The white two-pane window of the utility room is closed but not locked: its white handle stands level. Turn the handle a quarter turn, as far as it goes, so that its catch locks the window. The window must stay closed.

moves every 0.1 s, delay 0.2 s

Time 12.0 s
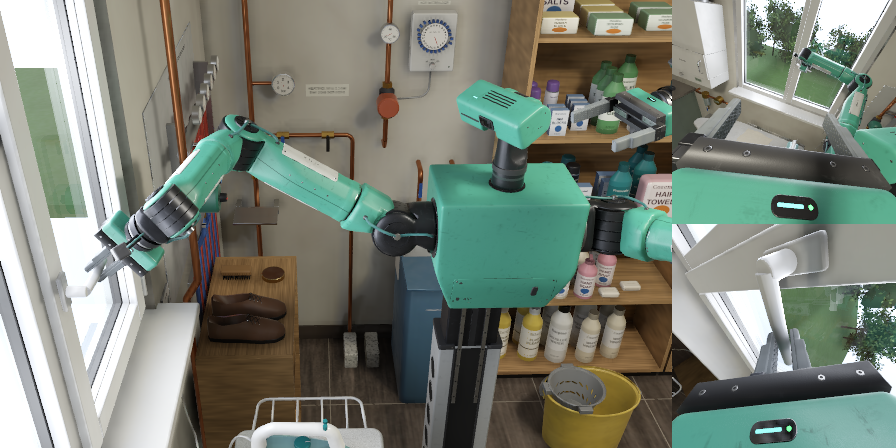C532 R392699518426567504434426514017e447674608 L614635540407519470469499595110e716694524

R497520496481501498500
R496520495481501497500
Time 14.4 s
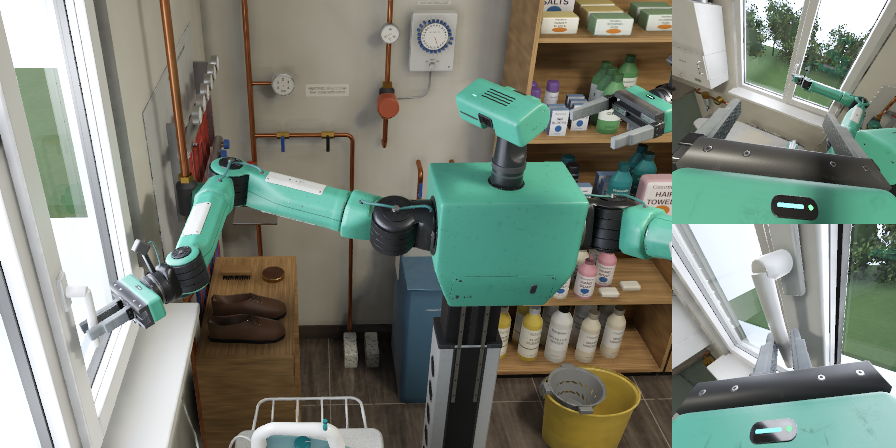C532 R393713495429515432431505573018e439707624 L613635541407519470469499595110e716694523

hold
hold
R498501495499500499500
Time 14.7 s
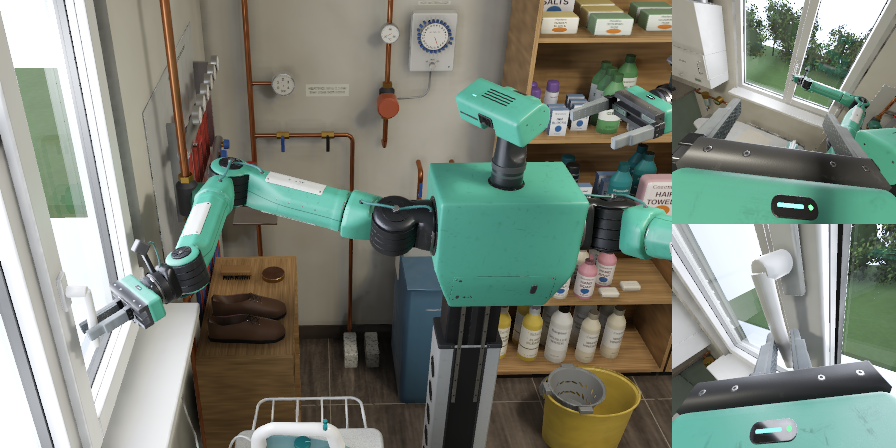C532 R392713494429514431431506572018e439707624 L614635541407519469469499595110e716694524

R499500498500500499515
R500500498
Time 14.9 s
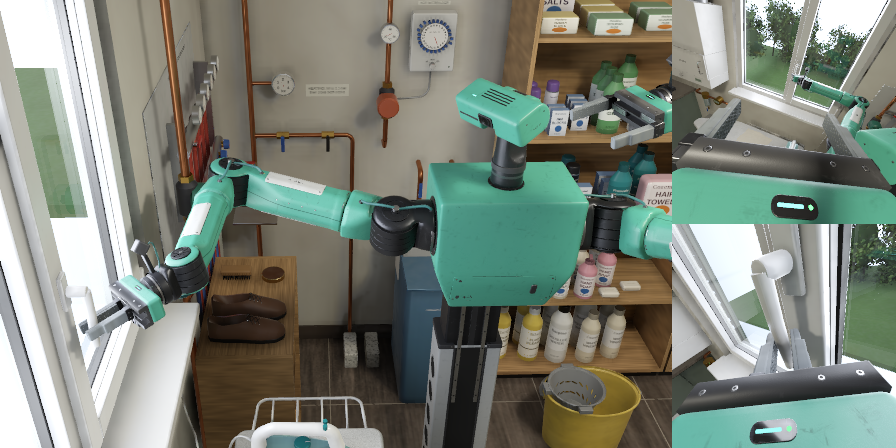C532 R392713494429514431431506572018e439707624 L613635541407519469469499595110e716694524

hold
R501498502499500500500
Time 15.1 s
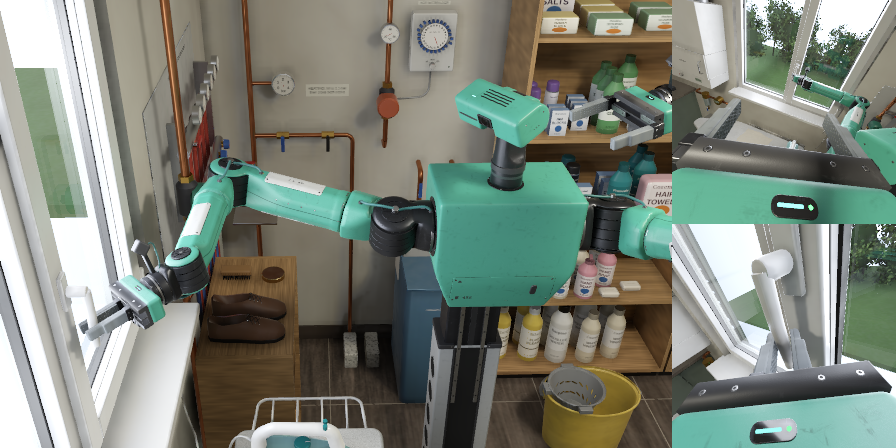C532 R392714494429515431431505572029e439707624 L613635540407519469469499595110e716694524

R503496509499500500505
R513494518
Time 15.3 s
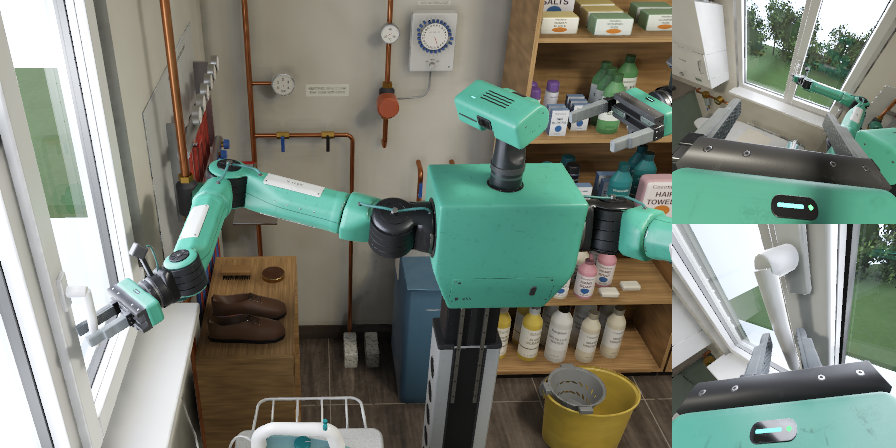C532 R392714492429515431431506572033e439707624 L612635539407519469469499595110e716694524

R525493524500500500528
R537492526
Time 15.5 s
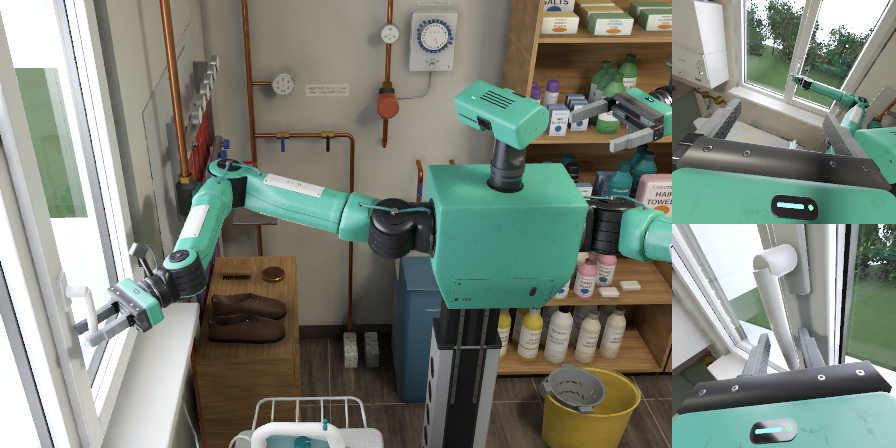C532 R393714494429515431431506572038e440706628 L613635540407519470469499595110e716694524

R545493526500500501535
R546494525
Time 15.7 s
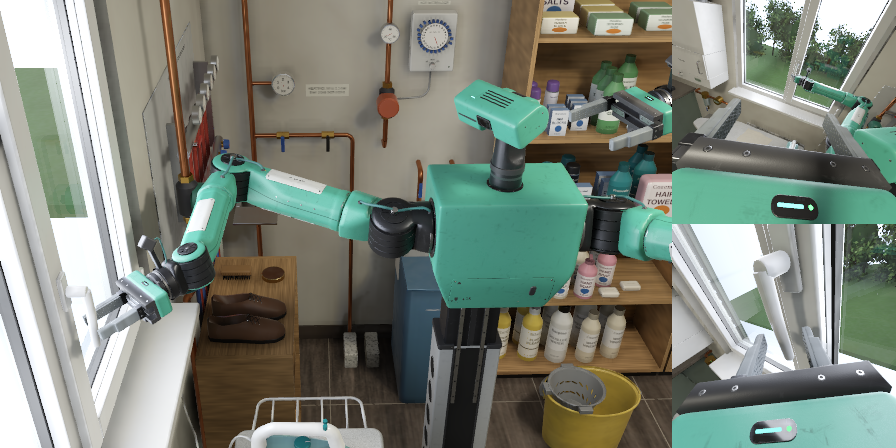C532 R399712500429515431431506572066e442704633 L613635540407519470469499595110e716694524

R539495522
R523496514
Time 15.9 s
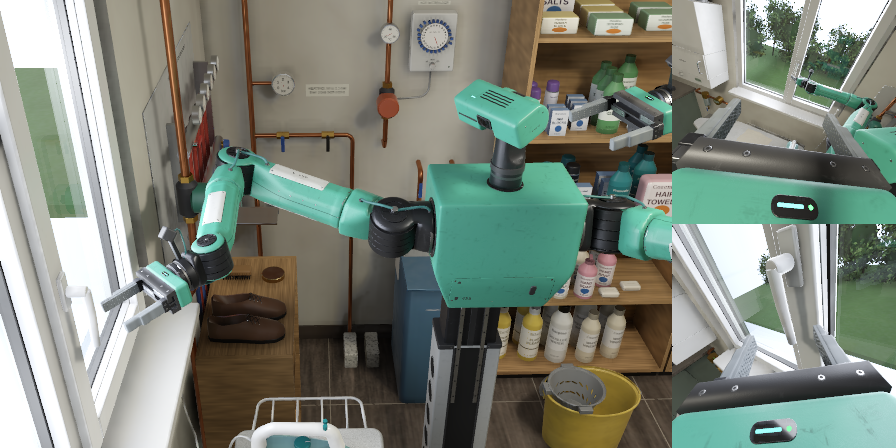C532 R409711506429514431431505572093e445703638 L613635540407519470469499595110e716694524

R508498505
hold
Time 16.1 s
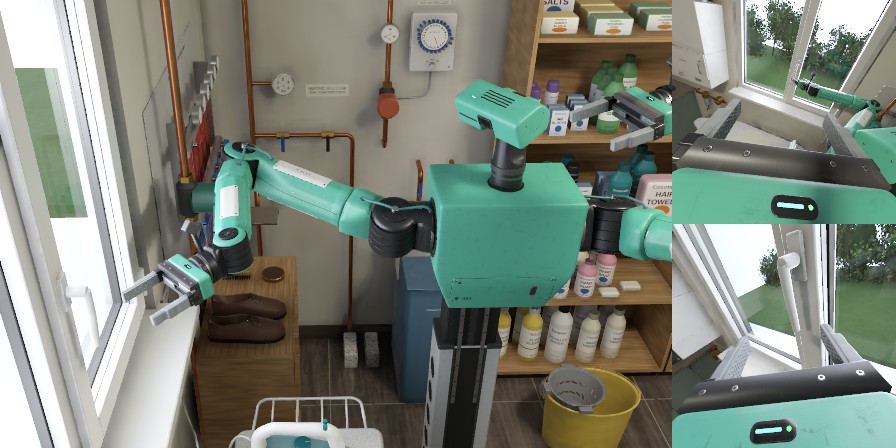C532 R416710510429514431431505572093e446703641 L613635540407519470469499595110e716694524

hold
hold
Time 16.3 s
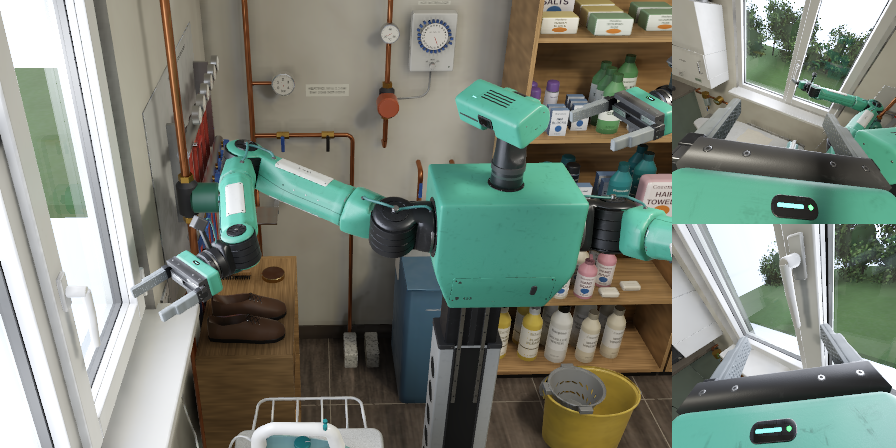C532 R417710510429514431431505572093e446703641 L613635540407519470469499595110e716694524

hold
R503497503
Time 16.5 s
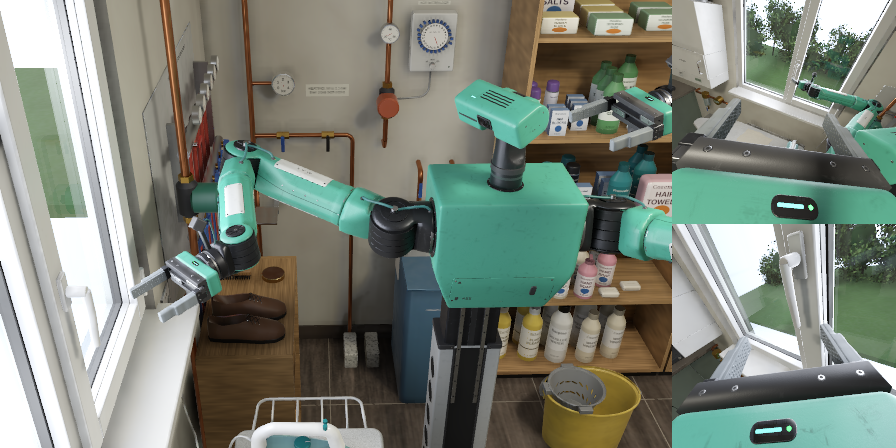C532 R416710510429514431431505572093e446703641 L612635540407519470469499595110e716694524

hold
hold
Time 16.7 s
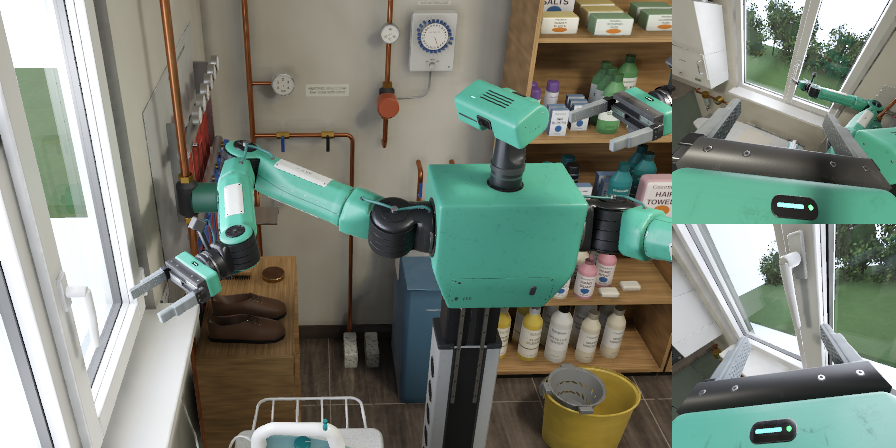C532 R416710510429514431431505572093e446702641 L613635540407519470469499595110e716694524

hold
hold
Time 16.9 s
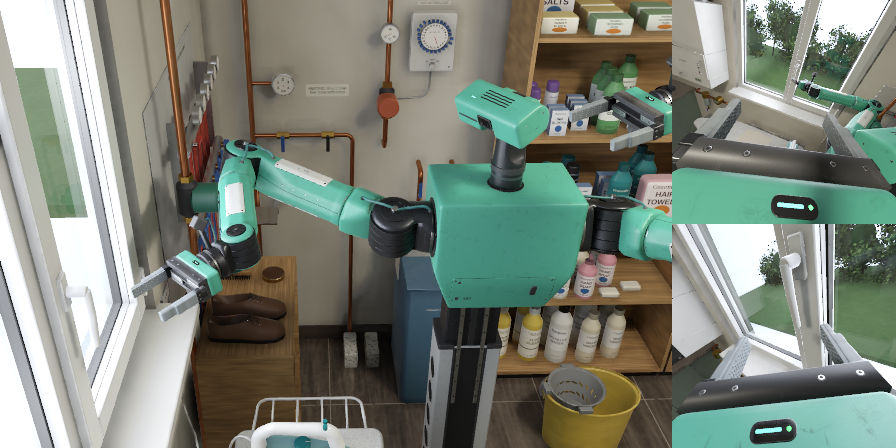C532 R417710510429514431431505572093e446702641 L613635540407519470469499595110e716694524

hold
R502498502
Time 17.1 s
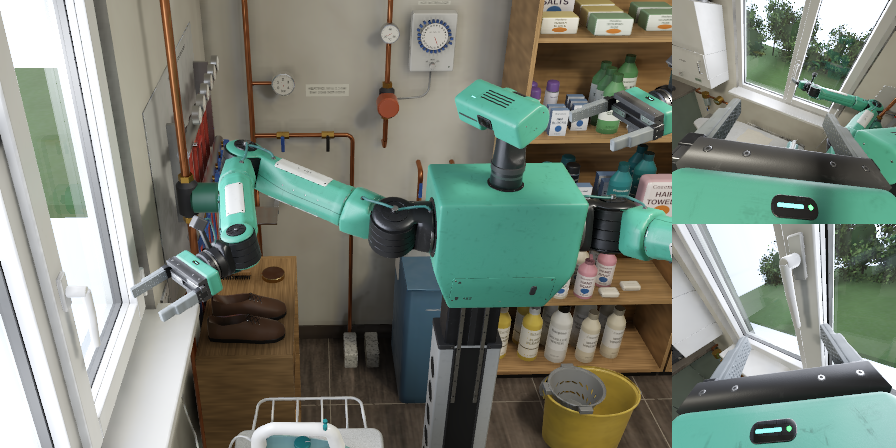C532 R416710510429514431431505572093e446702641 L613635540407519470469499595110e716694524

hold
hold
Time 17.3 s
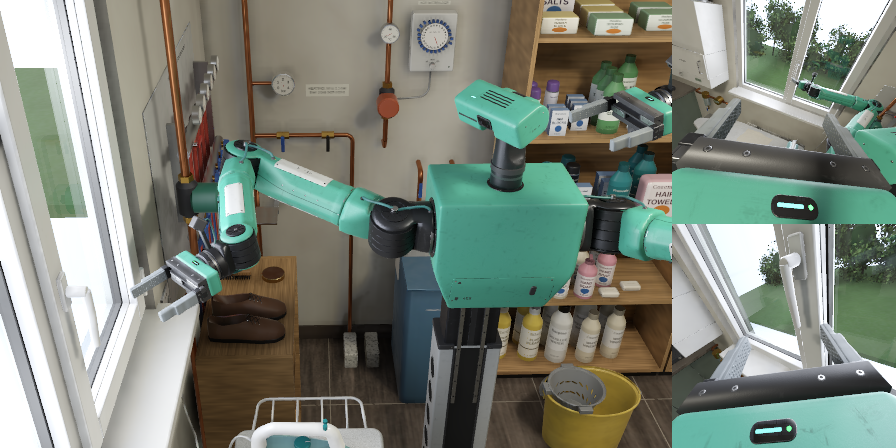C532 R416710510429514431431505572093e446702641 L613635540407519470469499595110e716694524

hold
hold
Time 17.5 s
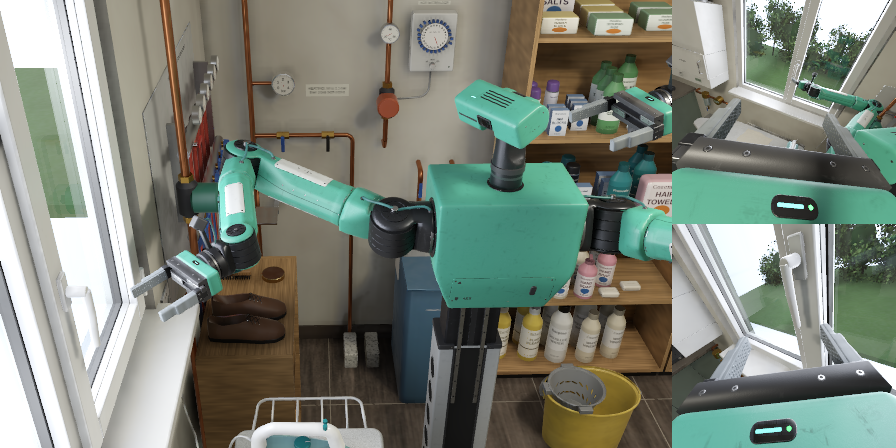C532 R417710510429514431431505572093e446702641 L613635540407519470469499595110e716694524

hold
hold
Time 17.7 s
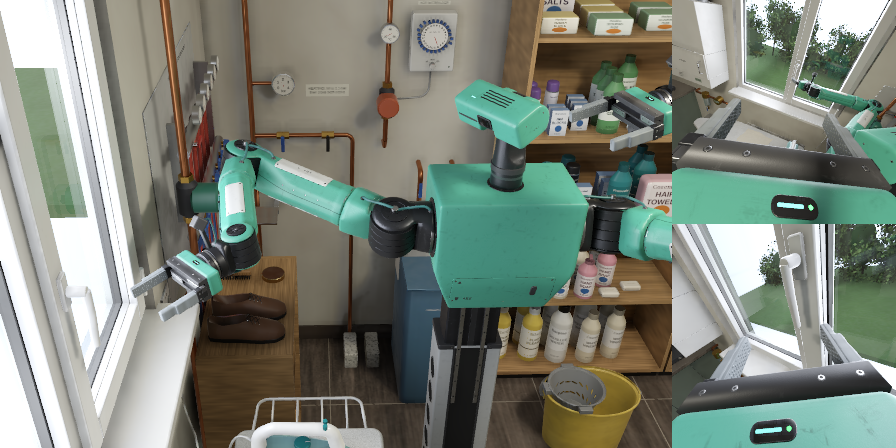C532 R417710510429514431431505572093e446702641 L613635540407519470469499595110e716694524

hold
hold
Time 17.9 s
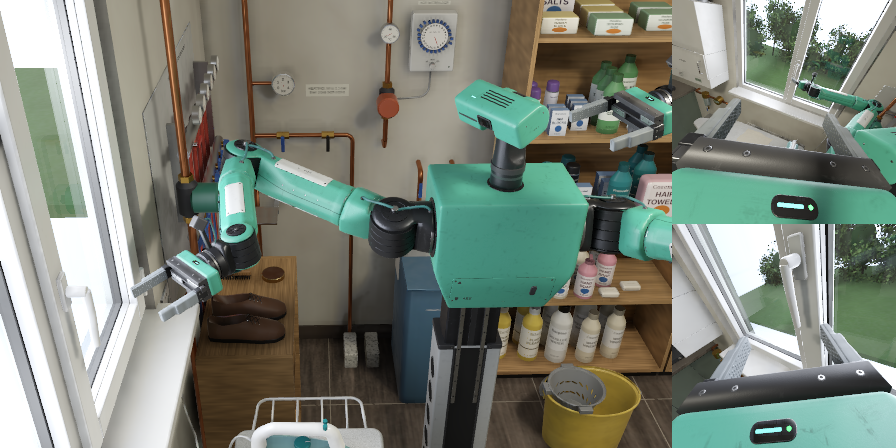C532 R417710510429514431431505572093e446702641 L613635540407519470469499595110e716694524

done
